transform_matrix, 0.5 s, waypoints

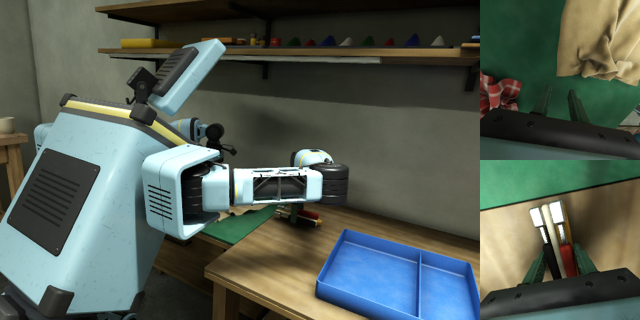R 557 -329 25, 0 -1 -100, 100 6 0, 51. L 558 71 72, -6 0 -100, -98 -21 5, 32. Base. Camera -428 -712 513, 81 53 -27, 56 -83 5
right matrix: -0.062 0.998 0.002 0.557 0.998 0.062 -0.009 -0.329 -0.009 0.001 -1.000 0.025; gripper: 0.051
left matrix: 0.205 -0.977 -0.055 0.558 -0.979 -0.205 0.001 0.071 -0.012 0.054 -0.998 0.072; gripper: 0.032
base: 0.000 0.000 0.000

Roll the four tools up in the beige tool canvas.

right matrix: -0.061 0.998 0.003 0.556 0.998 0.061 -0.009 -0.330 -0.010 0.002 -1.000 0.019; gripper: 0.041
left matrix: 0.205 -0.977 -0.053 0.557 -0.979 -0.205 0.001 0.071 -0.012 0.052 -0.999 0.070
